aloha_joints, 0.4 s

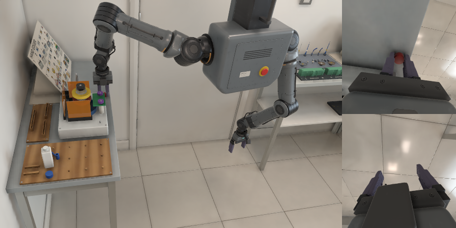R joints -22 10 -9 67 -8 -43 12, 170 -270 378, 0 0 -100, 11 -99 0, 94. L joints -38 120 -4 104 -40 13 -70, 379 530 817, 0 0 -100, -17 -98 0, 27. Torso joints 348. Base. Camera -1006 815 1777, 71 -35 -61, -39 -92 8
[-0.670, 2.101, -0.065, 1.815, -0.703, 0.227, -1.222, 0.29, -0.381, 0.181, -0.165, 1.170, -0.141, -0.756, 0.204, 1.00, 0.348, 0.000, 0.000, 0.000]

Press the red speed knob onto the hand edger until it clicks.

[-0.328, 2.132, -0.247, 1.922, -0.816, 0.305, -1.248, 0.01, -0.381, 0.181, -0.165, 1.170, -0.141, -0.756, 0.204, 1.00, 0.348, 0.000, 0.000, 0.000]
